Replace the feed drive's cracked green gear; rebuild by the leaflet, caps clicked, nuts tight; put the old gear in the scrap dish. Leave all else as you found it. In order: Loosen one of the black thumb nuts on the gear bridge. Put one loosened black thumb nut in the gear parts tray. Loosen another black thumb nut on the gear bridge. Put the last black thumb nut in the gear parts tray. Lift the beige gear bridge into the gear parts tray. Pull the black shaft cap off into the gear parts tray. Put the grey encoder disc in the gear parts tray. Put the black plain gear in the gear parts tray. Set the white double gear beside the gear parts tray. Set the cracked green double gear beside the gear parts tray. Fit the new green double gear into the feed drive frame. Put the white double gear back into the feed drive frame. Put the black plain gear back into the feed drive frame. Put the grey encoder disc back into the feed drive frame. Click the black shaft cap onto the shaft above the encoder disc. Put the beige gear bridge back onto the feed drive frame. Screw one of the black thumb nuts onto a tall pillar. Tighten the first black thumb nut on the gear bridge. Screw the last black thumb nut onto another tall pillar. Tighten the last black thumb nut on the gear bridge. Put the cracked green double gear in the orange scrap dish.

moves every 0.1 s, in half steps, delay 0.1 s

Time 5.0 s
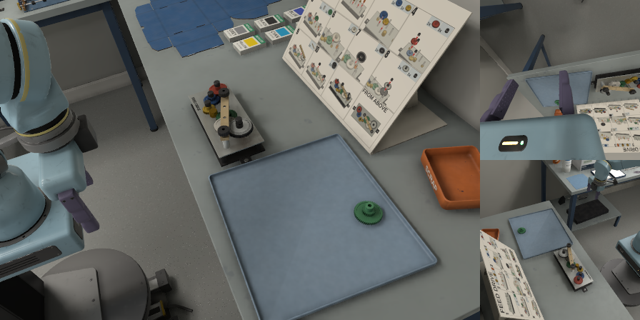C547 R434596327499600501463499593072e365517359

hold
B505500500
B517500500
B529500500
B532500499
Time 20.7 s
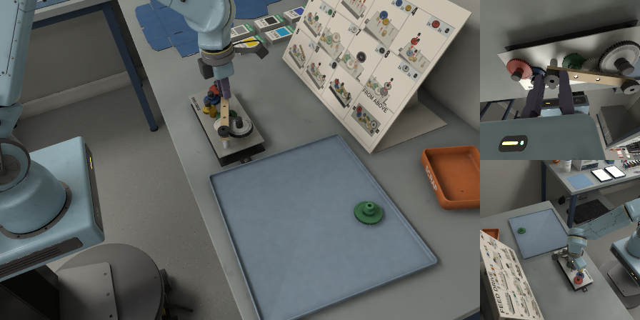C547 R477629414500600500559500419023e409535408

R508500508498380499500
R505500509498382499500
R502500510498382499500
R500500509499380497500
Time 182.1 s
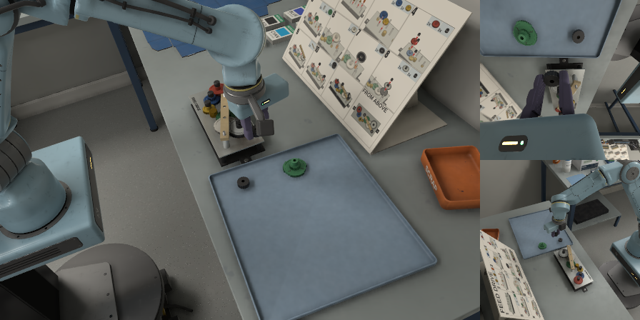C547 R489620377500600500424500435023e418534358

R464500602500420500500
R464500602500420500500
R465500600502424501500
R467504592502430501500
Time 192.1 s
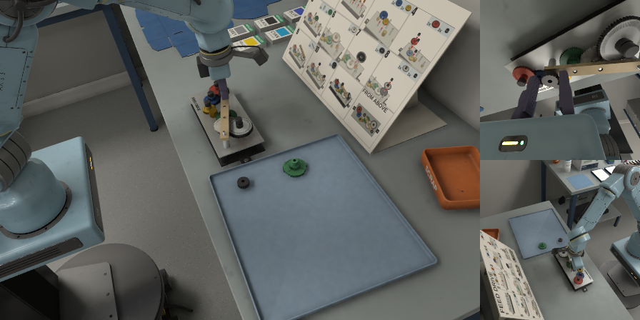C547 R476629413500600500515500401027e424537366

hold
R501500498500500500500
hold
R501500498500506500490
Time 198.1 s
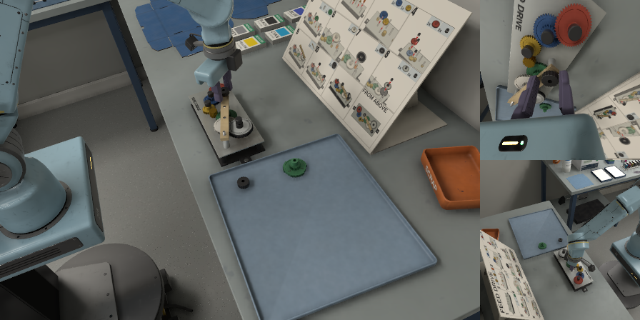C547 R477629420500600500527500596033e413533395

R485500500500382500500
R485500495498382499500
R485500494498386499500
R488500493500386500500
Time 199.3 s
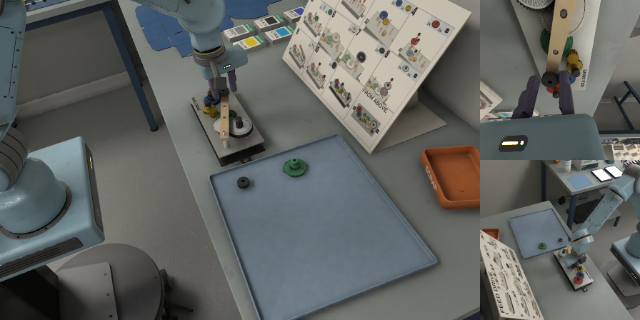C547 R473629414500600500423500436033e418533375

R513500490501392498500
R514500493501392498500
R513500495500398500500
R512500498500414500500
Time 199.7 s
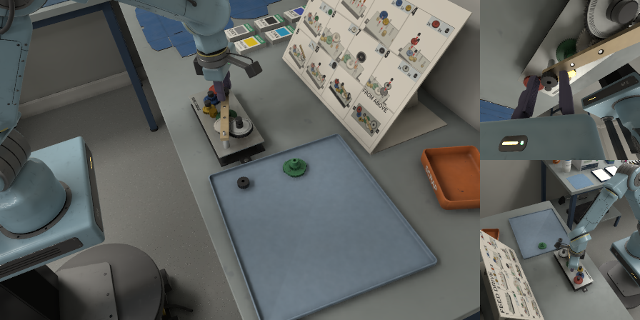C547 R475629412500600500491500400033e422535368

R505500504500448500500
R501500507500482500483
R499500506
hold
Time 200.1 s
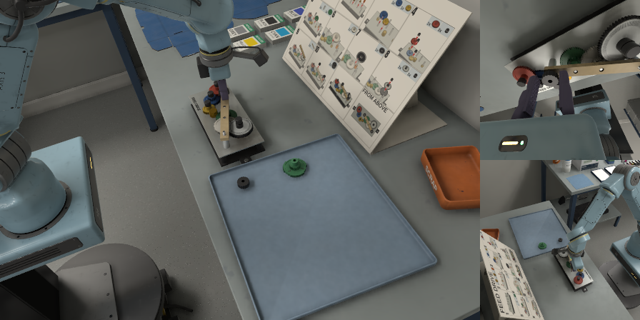C547 R476629414500600500514500401025e424537367

hold
hold
hold
R499500497500506500500
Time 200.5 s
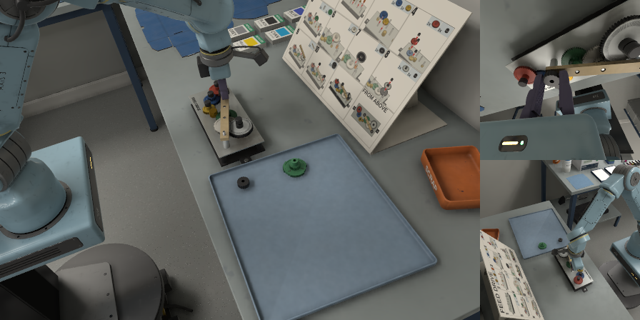C547 R476629414500600500514500401023e424537367

R497500497500538500490
R493500497500574500500
R491502500500596500500e485488520
R490502502499606502500
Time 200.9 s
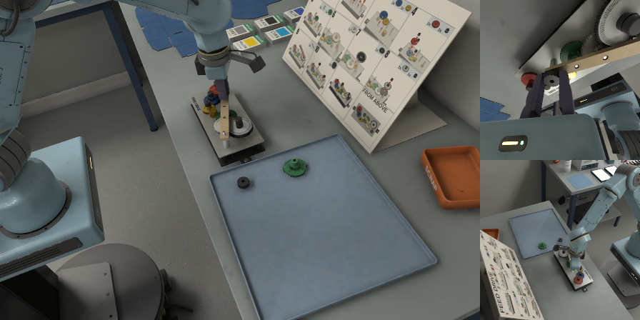C547 R475629414500600500469500405023e421535370

R492502503501610503500
R493502506500608500500
R495502507500610500500
R498502510500610500500
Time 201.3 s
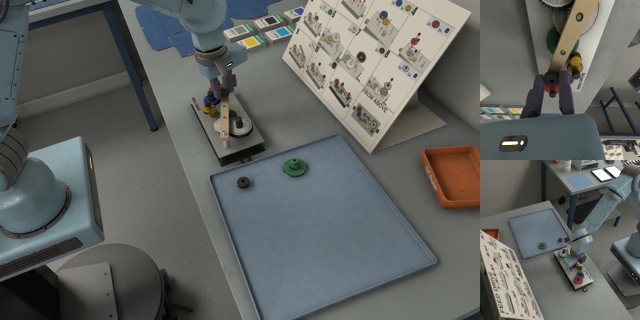C547 R473629415500600500410500456023e418533376

R500502509500610500500
R502502510502608501500
R505502509502610501500
R507502509502614501500
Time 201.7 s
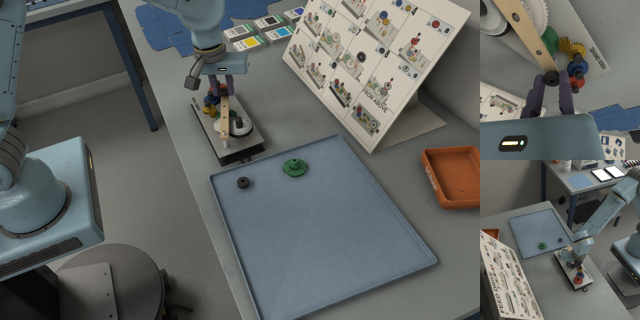C547 R473629418500600500407500536023e415532383

R509502508501614503500
R511502505501616503500
R512502503502612501500
R513502501502612501500
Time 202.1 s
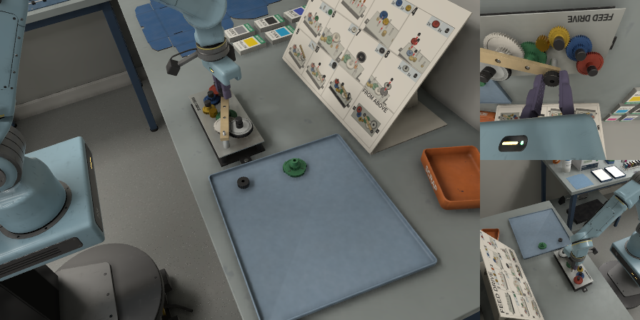C547 R474629419500600500466500594023e414532390

R514502497502614501500
R513502495502616501500
R514502493502620501500
R513502490502622501500
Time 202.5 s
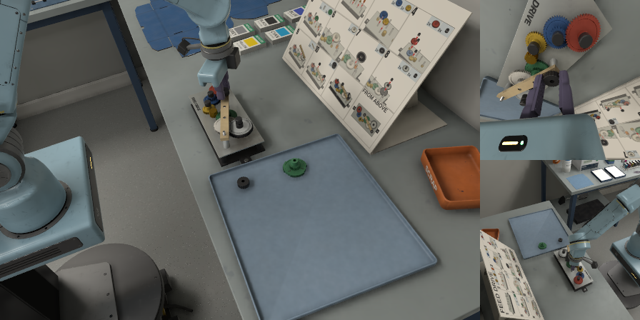C547 R476629419500600500539500592023e413533395

R510502487502622501500
R508502486502618501500
R505502485502620501500
R503502484500618500500
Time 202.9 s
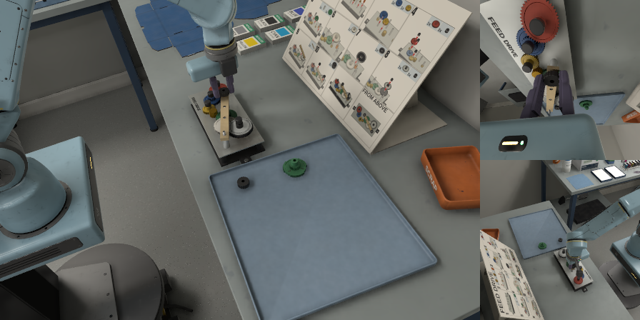C547 R478629417500600500599500515023e411535403

R498502484500618500500
R496502485500618500500
R493502486500620500500
R490502487500620500500e486508533
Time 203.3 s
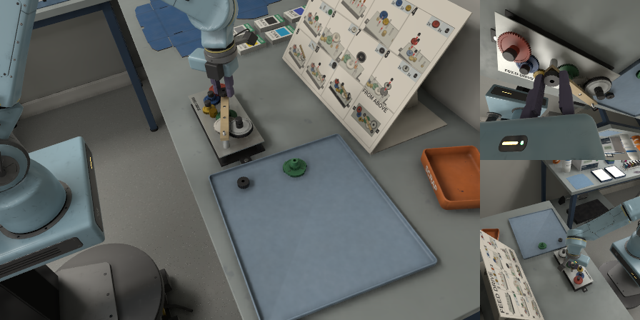C547 R478629415500600500581500442023e409536409

R489502491500620500500e485510535
R488502493500610500500
R489502495500594500500
R493502497500558500500
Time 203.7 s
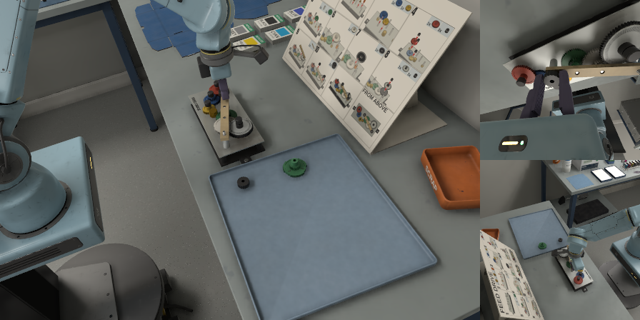C547 R476629414500600500503500400023e405539418

hold
hold
hold
R499502493500500500510
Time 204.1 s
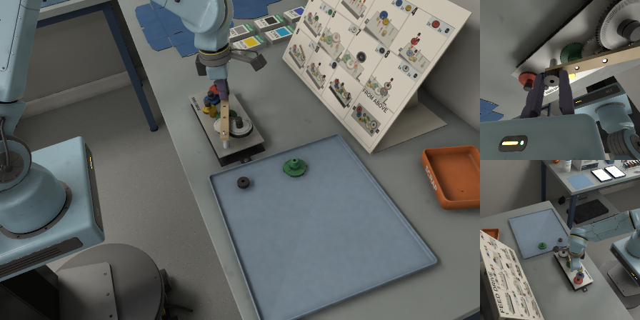C547 R476629414500600500493500400023e404539420

R500502491
R499502493
R501500498500492500500
R504500500500462500500
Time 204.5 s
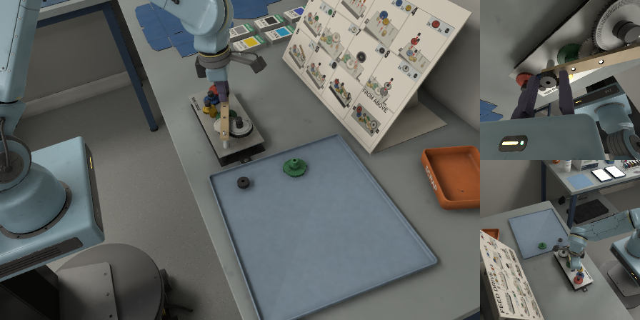C547 R475629412500600500495500400033e405539419

R510500502500426500500
R513500506500400500500
R515500506500386500500
R511500509500384500500
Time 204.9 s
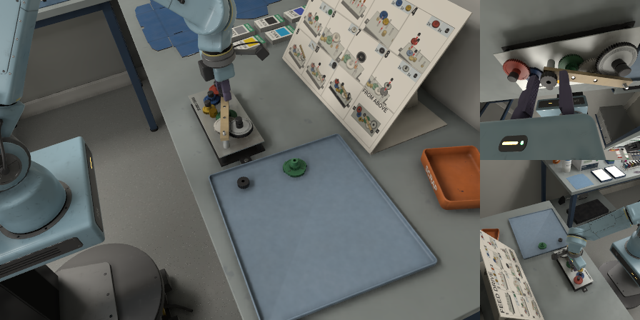C547 R478629413500600500559500419033e408537412

R510500513500382500500
R507500514500380500500
R504500515500380500500
R500500515498382499500
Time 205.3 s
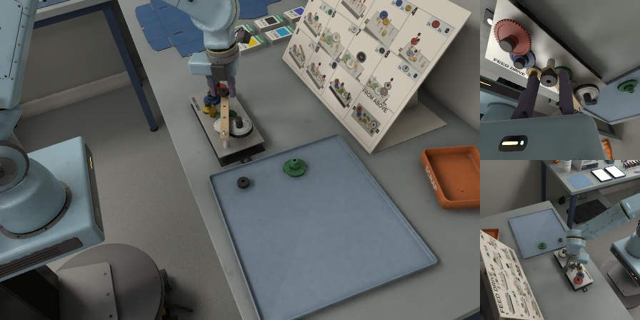C547 R479629415500600500599500484033e411536406

R497500516498382499500
R494500515500382500500
R491500511500382500500
R487500510498380499500
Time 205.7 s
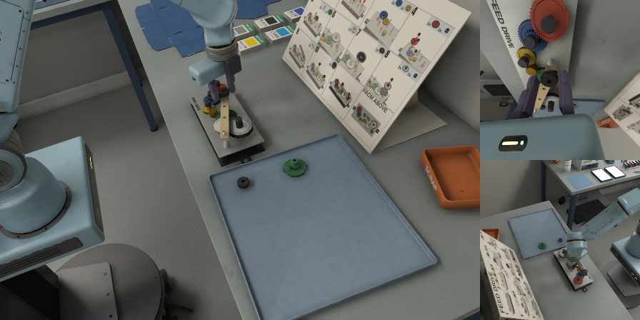C547 R478629419500600501566500575033e413534398

R486500507498380499500
R485500504498380499500
R485500500500382500500
R484500497500382500500
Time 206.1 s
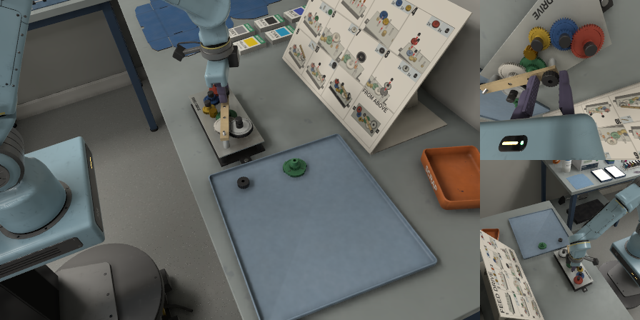C547 R475629420500600500494500600033e414533394

R486500492498386499500
R489500491498386499500
R491500490500386500500
R493500486500390500500
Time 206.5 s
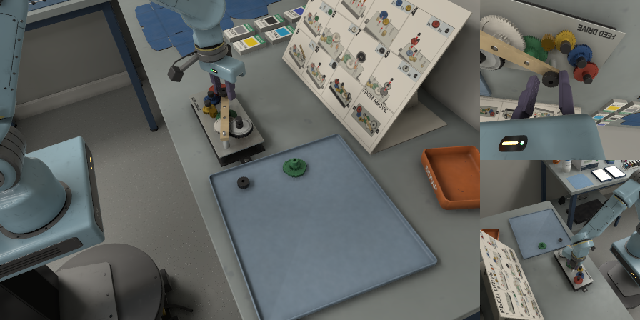C547 R473629418500600500414500551033e415532385

R495500487500390500500
R499500487500390500500
R502500486498392499500
R504500486499394497500
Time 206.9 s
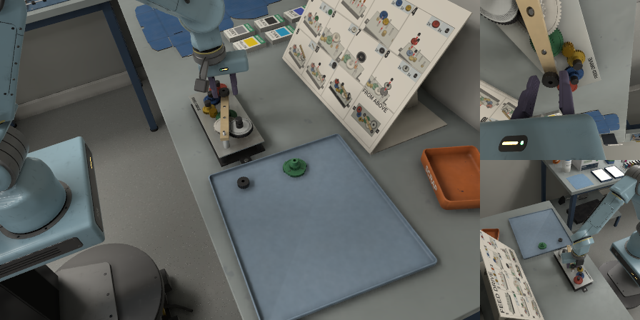C547 R472629415500600500404500472033e417532378

R507500488500392500500
R510500487500392500500
R511500490500390500500
R511500494500392500500
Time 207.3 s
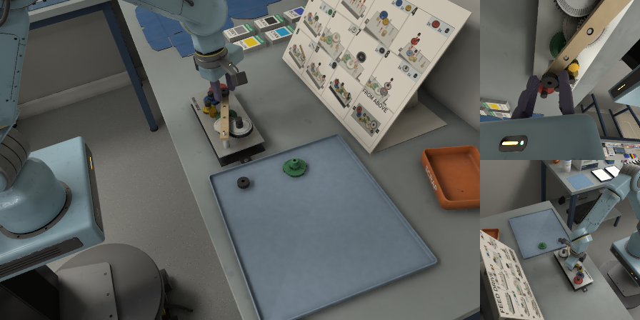C547 R474629413500600500454500411033e420534371

R514500497500400500500e523518466
R513500499501412498500e522518470
R506500502500448500500
R501500507500482500482
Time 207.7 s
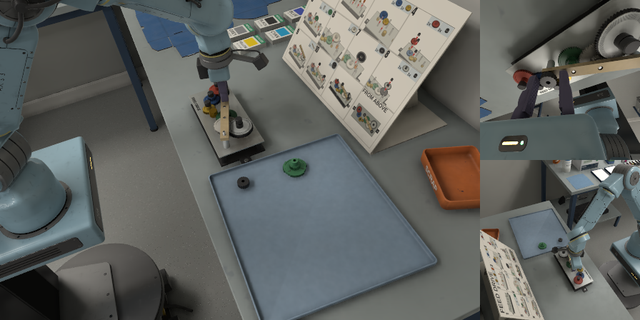C547 R476629413500600500511500401033e424537366

R499500506
hold
hold
hold
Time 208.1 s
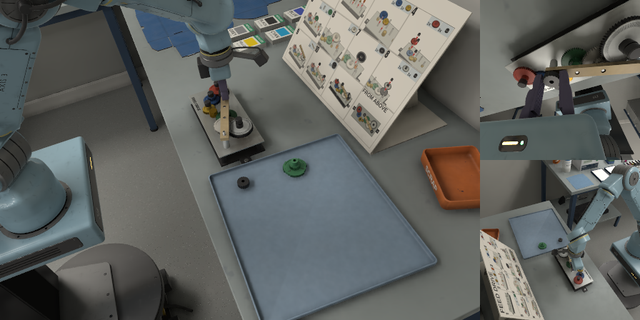C547 R476629414500600500515500401024e424537366

hold
R499500497500506500500
R497500497500536500500
R493500497500570500500
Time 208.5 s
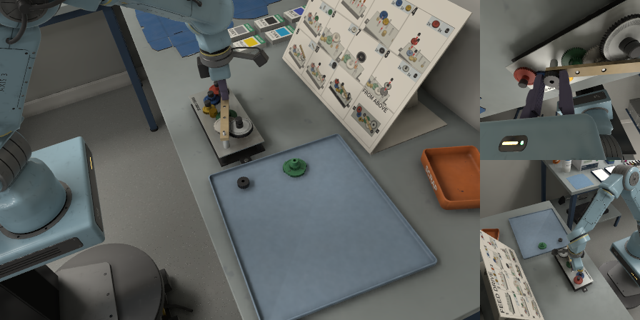C547 R476629414500600500504500400023e424537367

R492500499499594502500
R491500500501606503500
R492500503502610501500
R493500506500610500500
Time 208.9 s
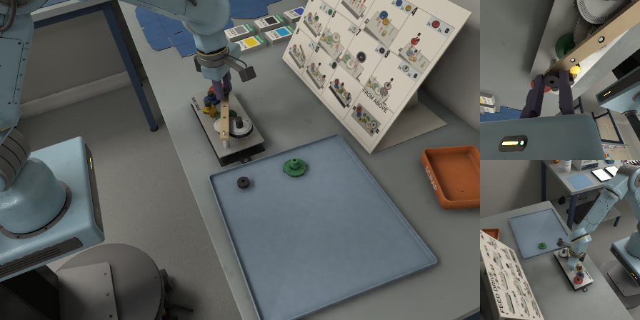C547 R474629414500600500436500423023e420534372

R495500507500610500500
R496500509500612500500
R500500509500608500500
R502500510500610500500
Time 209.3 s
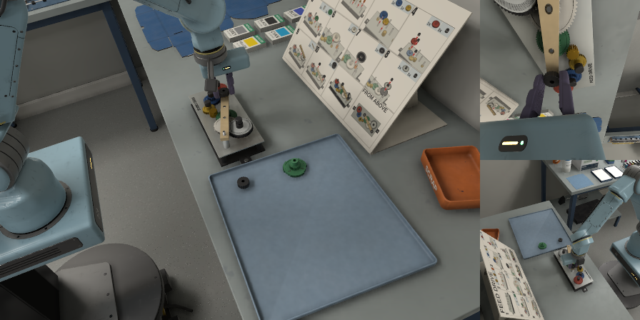C547 R472629416500600500400500493023e417532379

R505502509502612501500
R507502509502612501500
R510502507501614503500
R511502505501614503500
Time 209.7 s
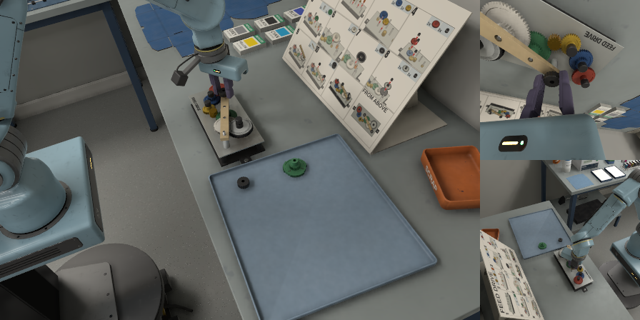C547 R473629419500600500428500570023e415532386

R512502503500614500500
R513502501500616500500
R514502497502614501500
R515502496502616501500
